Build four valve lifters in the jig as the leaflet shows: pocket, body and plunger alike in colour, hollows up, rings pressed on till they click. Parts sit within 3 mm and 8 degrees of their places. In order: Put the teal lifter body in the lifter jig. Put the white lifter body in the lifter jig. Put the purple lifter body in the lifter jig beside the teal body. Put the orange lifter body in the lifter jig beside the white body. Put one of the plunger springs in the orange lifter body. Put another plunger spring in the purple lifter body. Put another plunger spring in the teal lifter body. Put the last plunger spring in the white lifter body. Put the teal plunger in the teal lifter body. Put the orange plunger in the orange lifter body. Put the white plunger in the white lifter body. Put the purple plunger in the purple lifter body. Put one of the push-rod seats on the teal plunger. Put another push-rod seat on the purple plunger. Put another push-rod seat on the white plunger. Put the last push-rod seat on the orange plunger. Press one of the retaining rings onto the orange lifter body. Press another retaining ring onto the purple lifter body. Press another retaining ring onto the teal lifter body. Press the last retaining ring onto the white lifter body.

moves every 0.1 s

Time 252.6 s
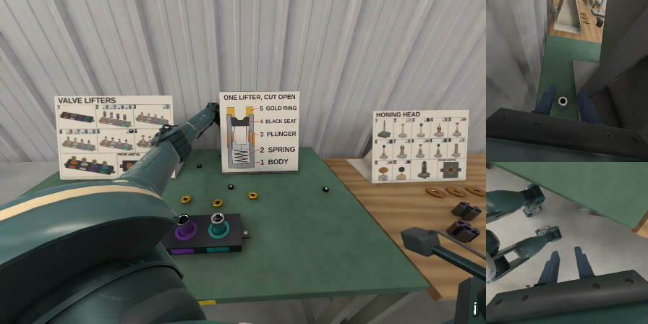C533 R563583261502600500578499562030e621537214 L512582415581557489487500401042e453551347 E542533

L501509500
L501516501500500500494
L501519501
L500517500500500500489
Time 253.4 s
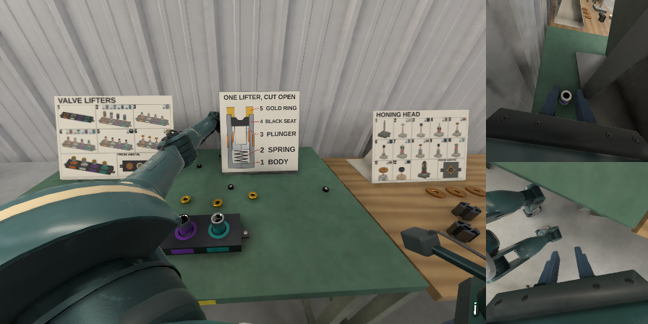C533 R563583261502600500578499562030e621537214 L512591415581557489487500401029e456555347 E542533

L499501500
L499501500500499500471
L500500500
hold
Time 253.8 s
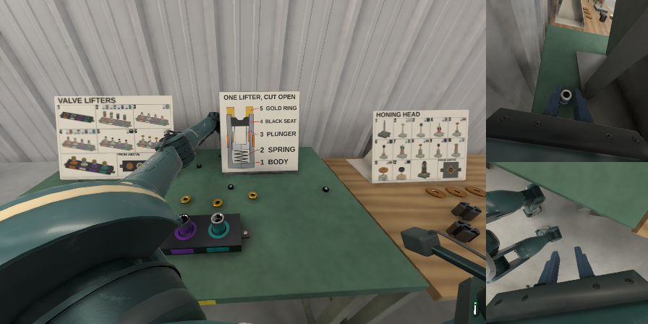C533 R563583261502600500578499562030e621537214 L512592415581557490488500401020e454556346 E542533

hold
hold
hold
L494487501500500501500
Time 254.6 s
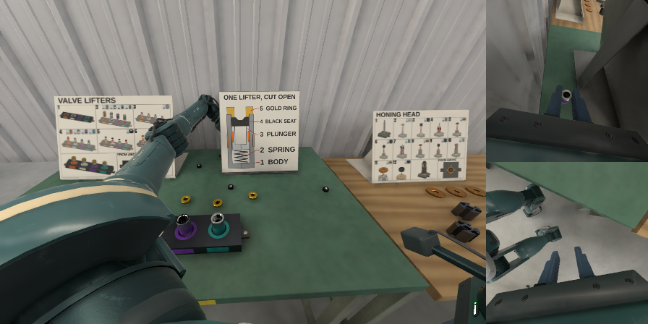C533 R563583261502600500578499562030e621537214 L499577416573567490487499401019e450547347 E542533

L453466497502501512500
L454467491501502512500
L456468484501504510500
L461472474501505507500e457490487
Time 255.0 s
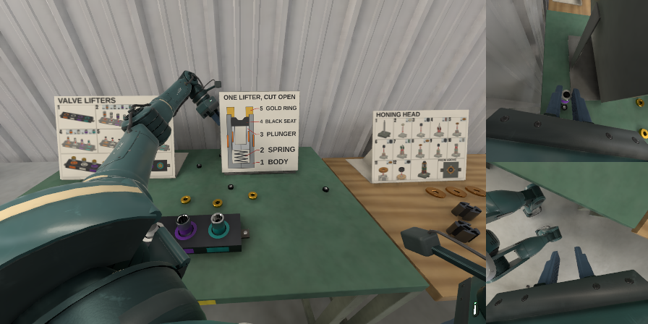C533 R563583261502600500578499562030e621537214 L482565412563577490484500401019e441538345 E542533

L467477464500506504500
L476484454499507500500
L484490447499507497500
L489497443499507496500
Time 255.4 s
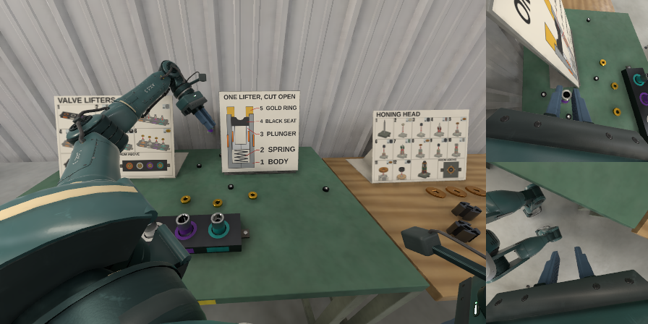C533 R563583261502600500578499562030e621537214 L471557391560578484475500403019e418540335 E542533

L491502442498506495500
L494506442497505494500
L495508442497505494500
L497509442498505494500
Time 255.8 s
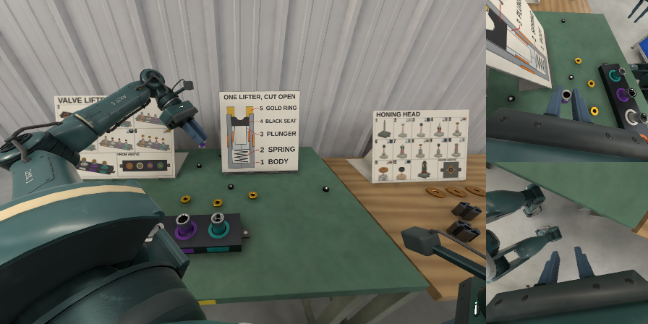C533 R563583261502600500578499562030e621537214 L468560366564573478468500405019e400544318 E542533

L498510443497504494500
Re500499500 L498510443497504493500e475507457
L498509443497504493500e479508457
L499508442497505494500e482509456
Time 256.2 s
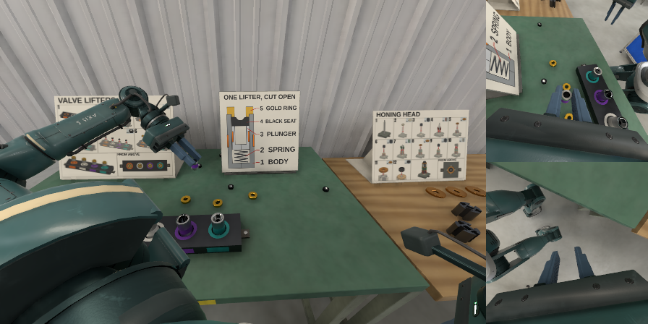C533 R563583260502600500578499562030e621537214 L467564342569567472463499407019e389546299 E542533

L500508442497505494500e486509457
L500507443497505494500e488510455
L500507444497505494500
L500506450498504495500
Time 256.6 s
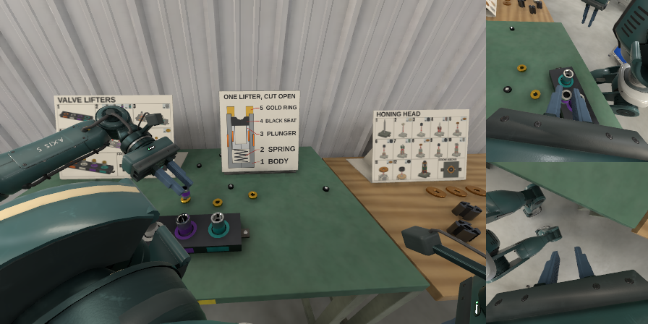C533 R563583261502600500578499562030e621537214 L467567318572560465456499410019e384550280 E542533

L500505460498503496500
L499503477
L500501492499501499500
L500500500
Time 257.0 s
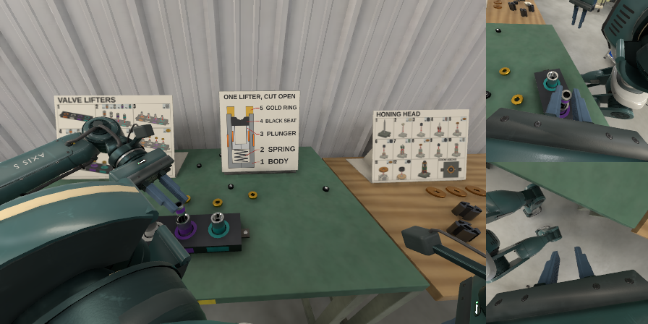C533 R563583261502600500578499562030e621537214 L467568309573557462455499411019e384552270 E542533

hold
hold
L500503500
L499507500
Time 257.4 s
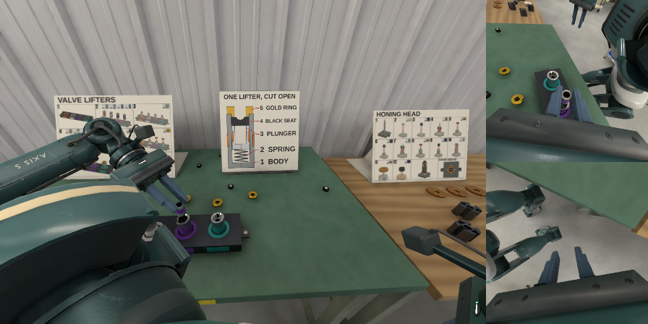C533 R563583261502600500578499562030e621537214 L467569310573557462455499411019e384552270 E542533

L499509500
L499509501
L500508501
L500508500
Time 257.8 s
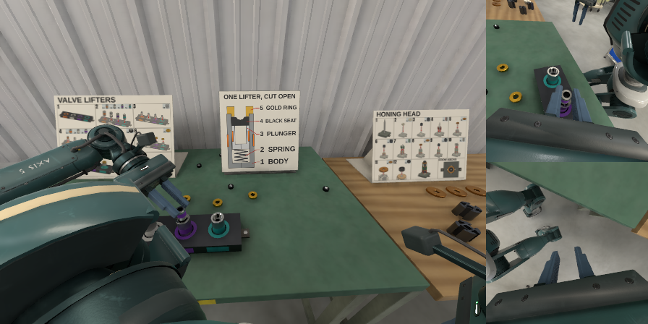C533 R563583261502600500578499562030e621537214 L467573310573557462455499411019e384552270 E542533

L500509500
L500510500
L500508500
L500506500
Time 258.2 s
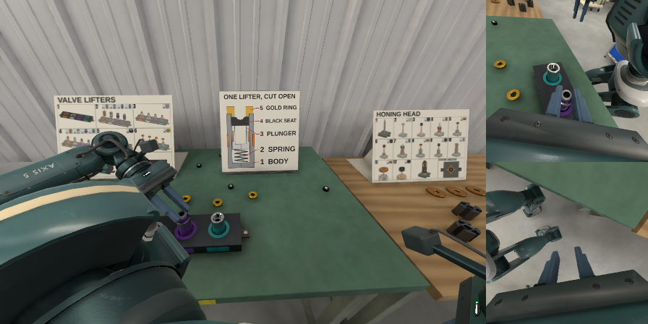C533 R563583261502600500578499562030e621537214 L467576310573557462455499411019e384552269 E542533

L500504500
hold
hold
hold
L500500500500500500514
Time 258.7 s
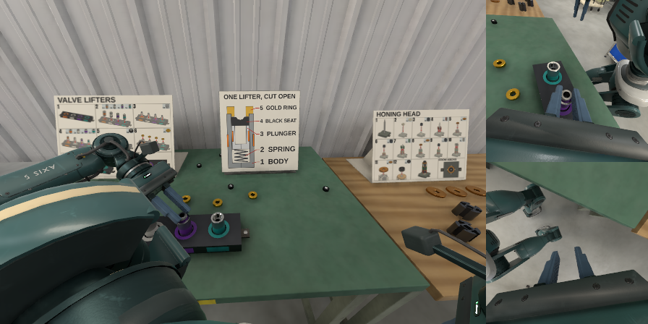C533 R563583261502600500578499562030e621537214 L467577310573557462455499411019e384552269 E542533

L500500500500500500511
hold
hold
L500497505501500501500
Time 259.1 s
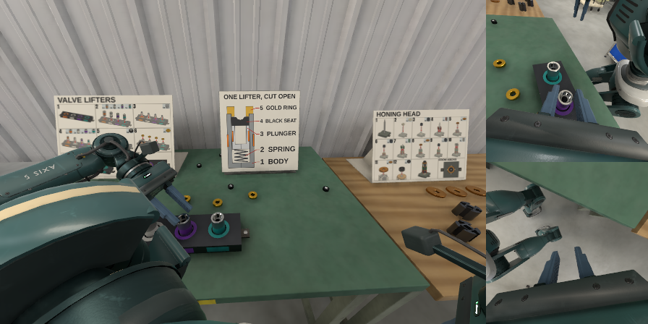C533 R563583261502600500578499562030e621537214 L467577310573557462455499411030e384552269 E542533

L500491514502500503500e500500515
L500487527502499505512e501497528
L501489543503498508500e503492542
L502492553505497510500
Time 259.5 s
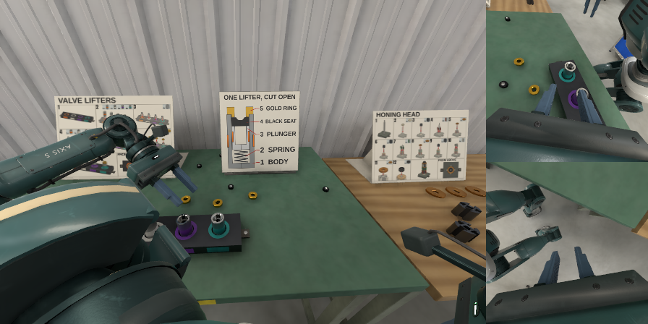C533 R563583261502600500578499562030e621537214 L467573324568565466456499410042e384550280 E542533

L504494557506497510500
L506494557505497510500
L508495557505496511500
L509495557505496511500
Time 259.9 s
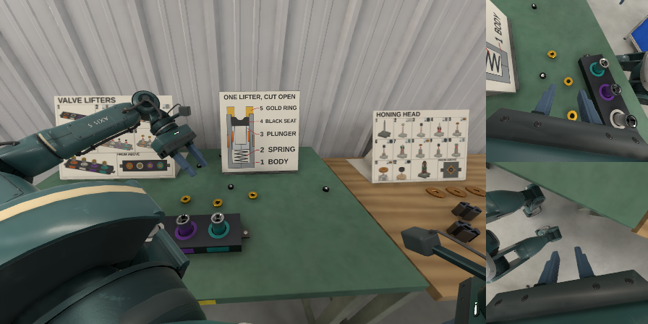C533 R563583260502600500578498562030e621537214 L469571348558577474461499408042e390545302 E542533

L508494557505497510500
L505494557504497510500
L502494558504497510500
L497493558504497509500
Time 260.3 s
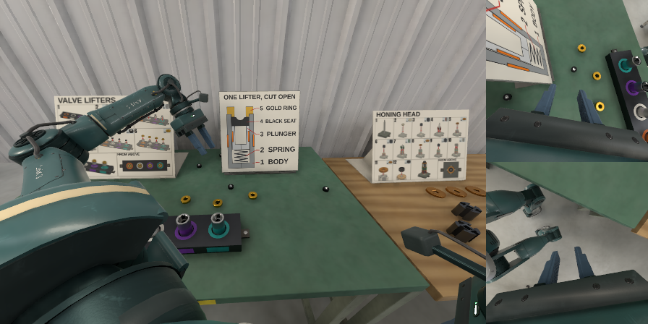C533 R563583261502600500578498562030e621537214 L471568372548586480464498407042e403543321 E542533

L491493557504497508500
L486493556504497507500e536492528
L483494556503497507500
L483497552503497507500
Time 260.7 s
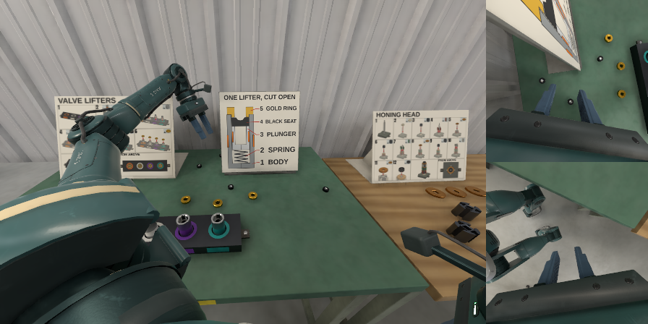C533 R563583261502600500578498562030e621537214 L466565393541590485468499405042e419541335 E542533

L486503544503497507500
L488506538503497506500
L495514531502498506500
L504524525502499506500
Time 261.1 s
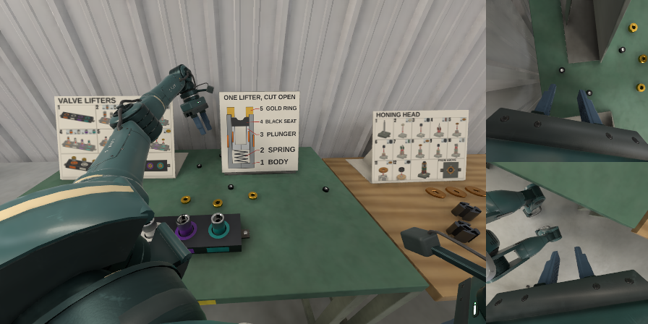C533 R563584261502600500578498562030e621537214 L462569410533594488471498404042e437536343 E542533

L515533515503500506500
L525540503503500506500
L528537493502500505500
L527530489501501503500
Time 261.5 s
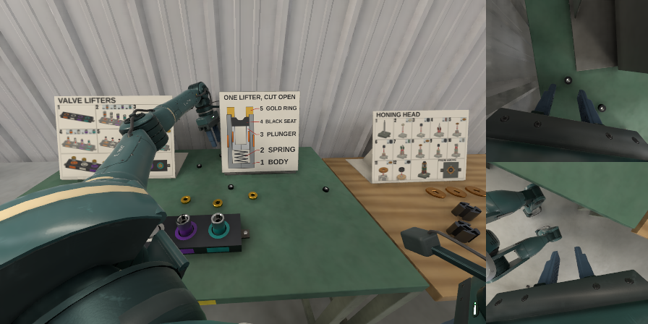C533 R563583260502600500578499562030e621537214 L473585411525596491471499404042e439542344 E542533

L519518491
hold
L501501499500500500500
hold
hold
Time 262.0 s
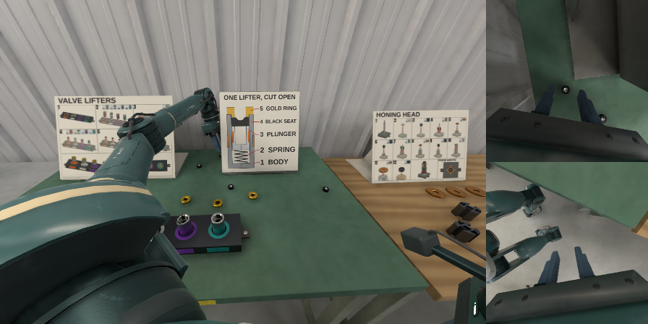C533 R563584261502600500578499562030e621537214 L476588409525597491470499404042e437544344 E542533

L500504500
L500511501500500500494
L499517501
L499517500500500500491
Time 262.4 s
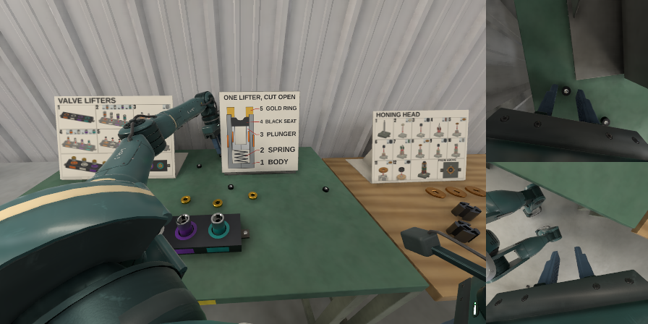C533 R563584261502600500578499562030e621537214 L476592409525597491471499404036e437546344 E542533

L500513499
L500509500
L500505500
hold
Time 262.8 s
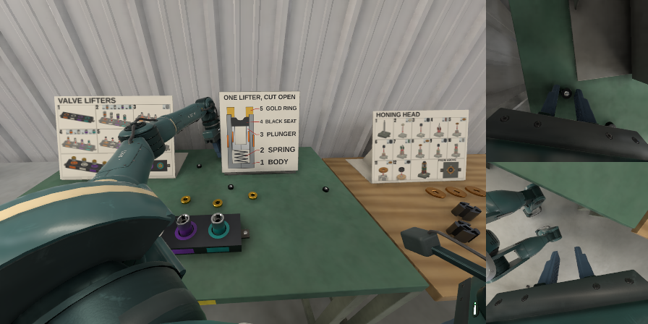C533 R563584261502600500578499562030e621537214 L476596409525597491470499404029e436547343 E542533

L500501500
L499500500500500500471
hold
hold
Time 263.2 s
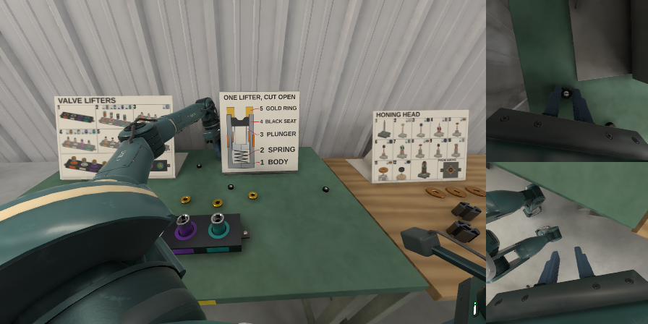C533 R563584261502600500578499562030e621537214 L476596409525597491470499404020e436547343 E542533

hold
hold
hold
L498484502500499500500
L494468505500498499500
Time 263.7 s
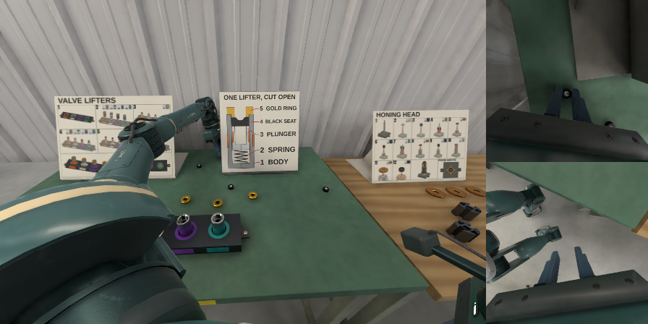C533 R563584260502600500578499562030e621537214 L475594409525597491471499404018e436546343 E542533

L487457508499496496500
L481454511498494494500
L479452509498493493500
L481453502499494494500
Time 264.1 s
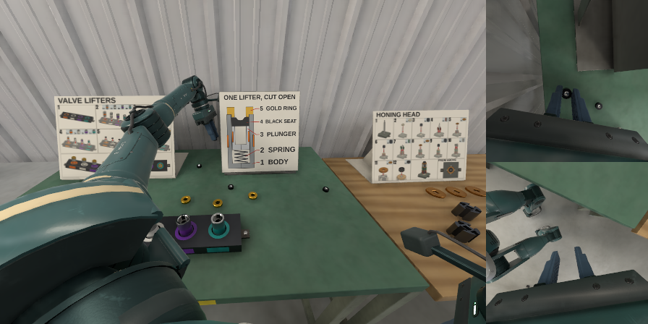C533 R563584260502600500578499562030e621537214 L468575413533594492478499402018e441538345 E542533

L487458488499497495500
L495465475499500496500
L504474463499504497500
L510480455499507499500
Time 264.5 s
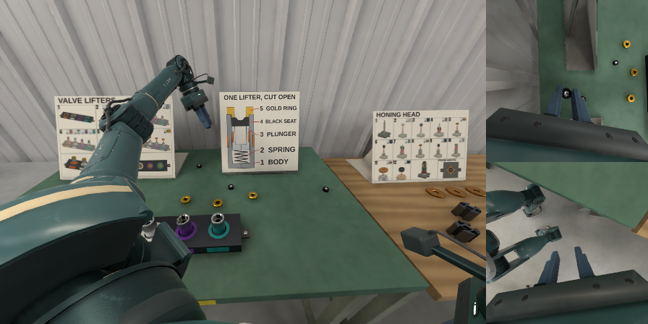C533 R563583261502600500578499562030e621537214 L466559404538592491479500402018e430536340 E542533

L514485449499509500500
L516489447499510500500
L517493446500511500500
L518496446500512501500
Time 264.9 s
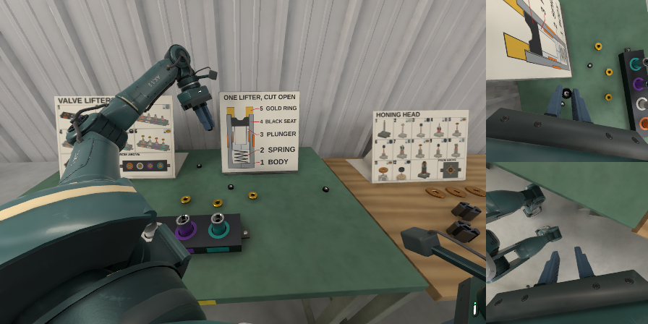C533 R563584261502600500578499562030e621537214 L471555385537592487468500405018e417540334 E542533

L517499445499514501500
L515501445499516501500
L512505447500517501500
L510508448500518501500
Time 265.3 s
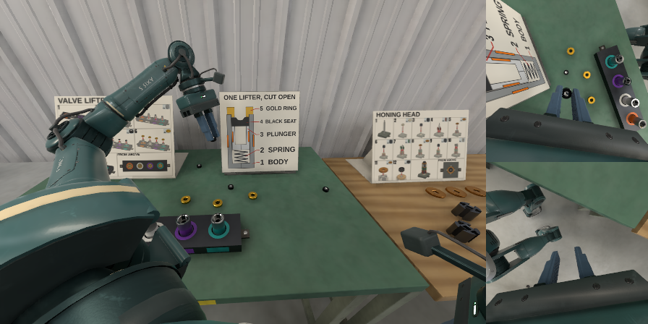C533 R563584261502600500578499562030e621537214 L478554360531593481447500416018e411541329 E542533

L508512452500519501500
L506514456500520502500
L505516459500520502500
L506517461501520502500
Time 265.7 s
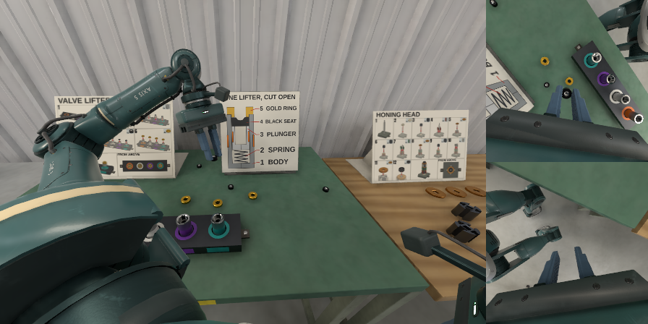C533 R563584261502600500578499562030e621537214 L481559343523594475428499431018e408542327 E542533

L506517463502519501500
L506518464502519501500
L505518464502519501500
L505518465502519501500
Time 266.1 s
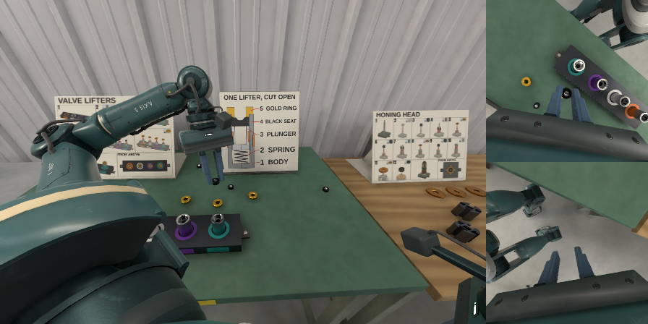C533 R563584261502600500578499562030e621537214 L483568325512595473410499457018e408542326 E542533

L504517469502518501500
L503515474502515501500
L501509484502509501500
L500503493
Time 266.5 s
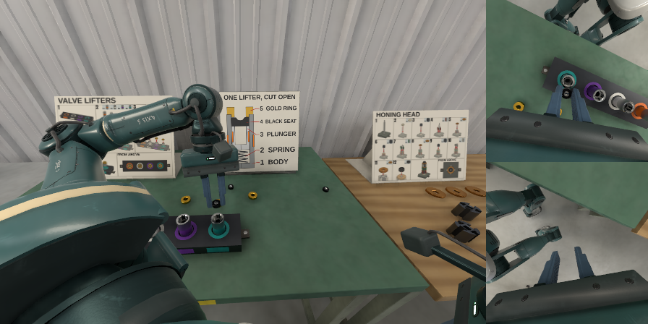C533 R563584261502600500578499562030e621537214 L484574314505596474403499477018e410543328 E542533

L500500499
hold
hold
L501501497
L502503493
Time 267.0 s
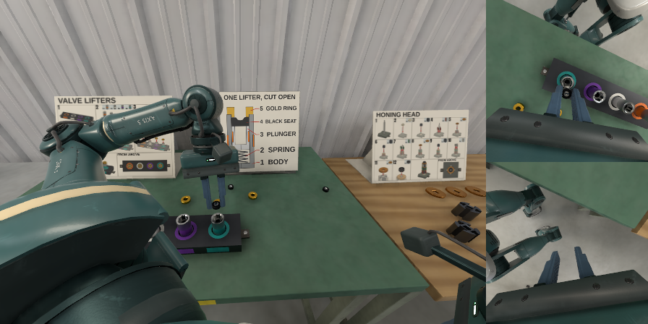C533 R563584261502600500578499562030e621537214 L484574314505596474403499477018e410543328 E542533

L502505491
L502507492499500499500
L501508495
L500507498
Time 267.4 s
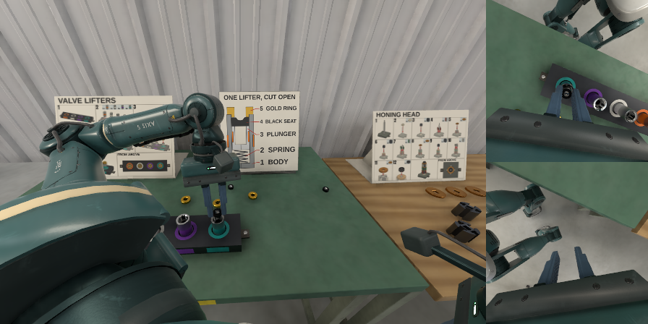C533 R563584261502600500578499562030e621537214 L485577311506596473403499477018e409543328 E542533

L500506499
L500506499
L500506500
L500505501
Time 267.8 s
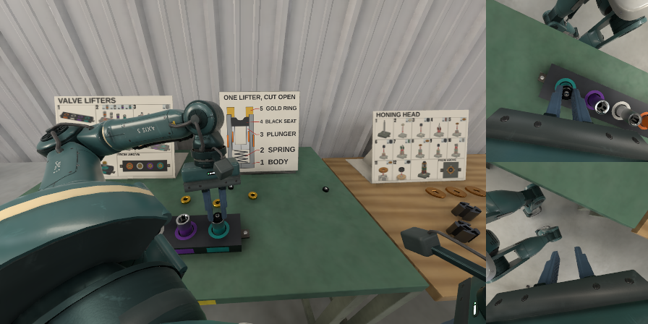C533 R563584261502600500578499562030e621537214 L485579310506596473403500477018e409543327 E542533

hold
L500501500
hold
hold
L500500500
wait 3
L500500500500500500514
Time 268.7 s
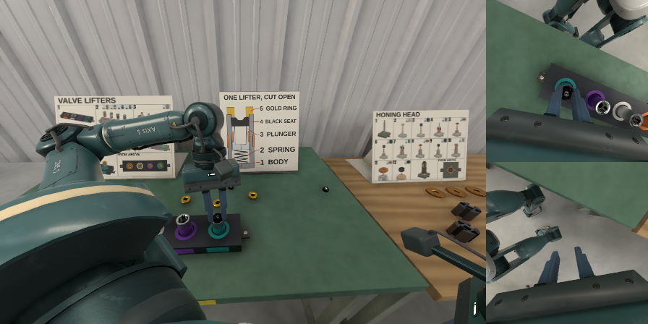C533 R563584261502600500578499562030e621537214 L485580310506596473403500477018e409543327 E542533

L500500500500500500512
hold
hold
L503499501
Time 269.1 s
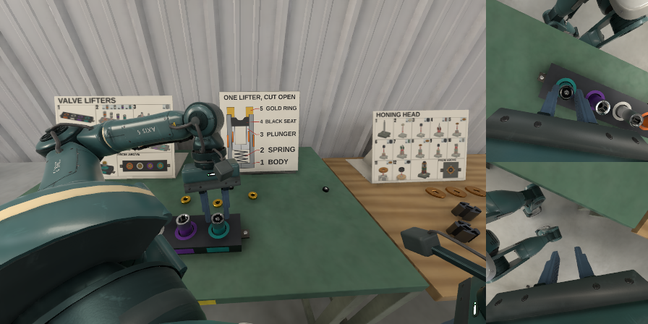C533 R563584261502600500578499562030e621537214 L485580310506596473403500477030e409543327 E542533

L510494504
L520490510500500500512
L534493517
L545499522499500500500
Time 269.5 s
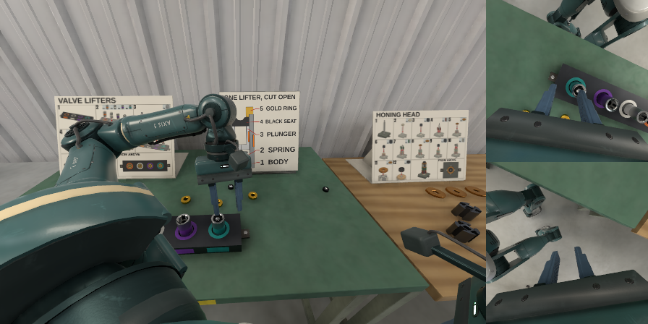C533 R563583261502600500578498562030e621537214 L494577315506596473403500477042e418544335 E542533

L550504524498500500500
L551506524
L550508524499500499500e547501517
L550509525499500499500
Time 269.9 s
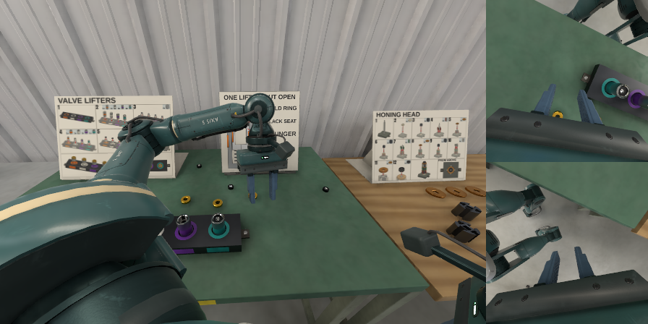C533 R563583260502600500578498562030e621537214 L515579325505595471403499478042e439545344 E542533

L550509526499500499500
L551509525
L551509525499500499500
L551509525
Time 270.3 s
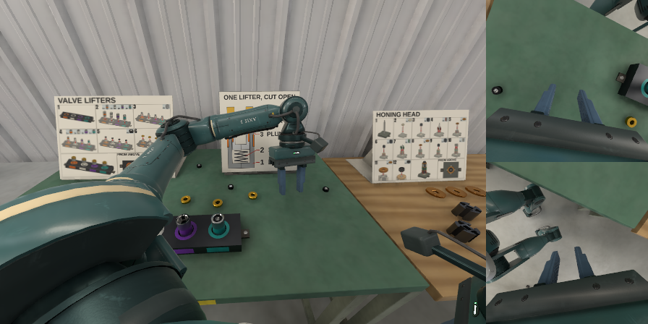C533 R563583261502600500578498562030e621537214 L533582334506595469403499478042e459547347 E542533

L551508525499500499500
L551507525
L551507526500500499500
L548507524500500499500
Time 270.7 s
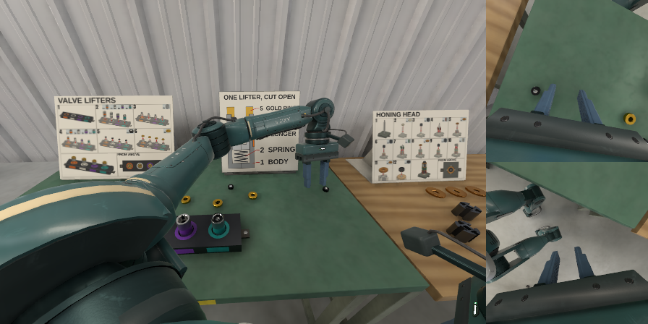C533 R563583261502600500578498562030e621537214 L555585344506594467402499478042e483546344 E542533

L541506521500500499500
L530505516500500499500
L516503509
hold
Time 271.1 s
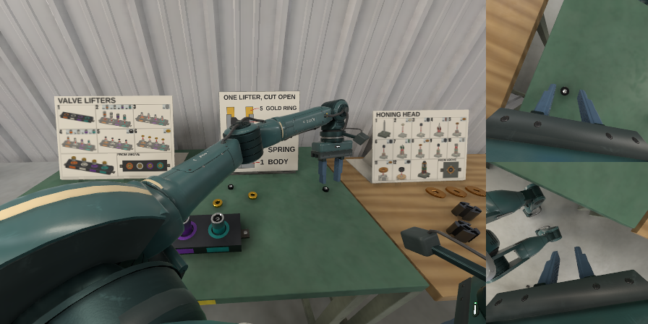C533 R563583261502600500578498562030e621537214 L570588352506594465402499478042e500544337 E542533

hold
hold
L500507500
L499515500500499500494
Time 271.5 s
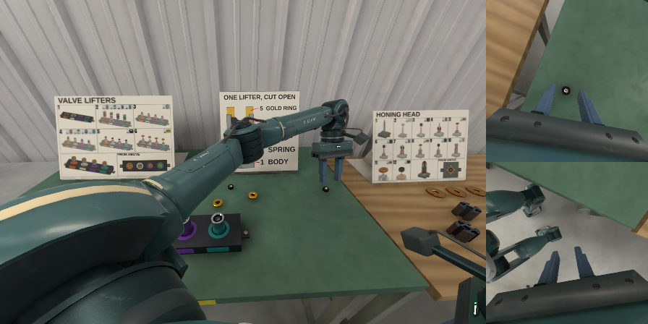C533 R563583261502600500578498562030e621537214 L571588352507594466402499478042e500545337 E542533

L499518500
L500516500500500500491
L500512500
L500508500
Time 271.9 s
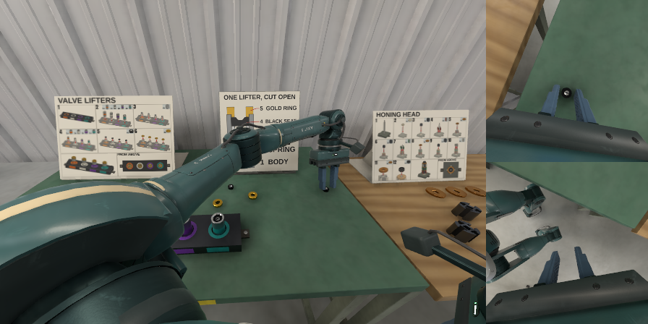C533 R563583261502600500578499562030e621537214 L570595352507594466403499478029e499548337 E542533

hold
L500501500
L500500500500500499471
hold
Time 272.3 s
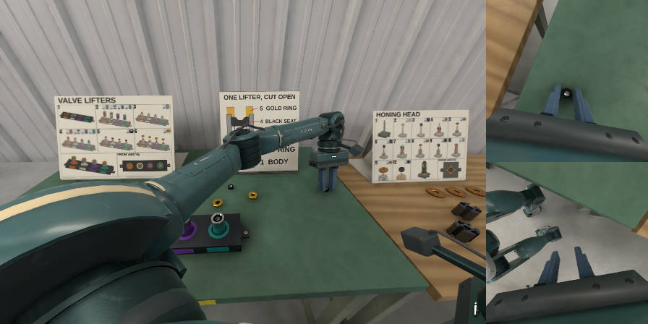C533 R563583261502600500578499562030e621537214 L570596352507594466403500478020e499549337 E542533

L500500500500500500500
hold
hold
hold
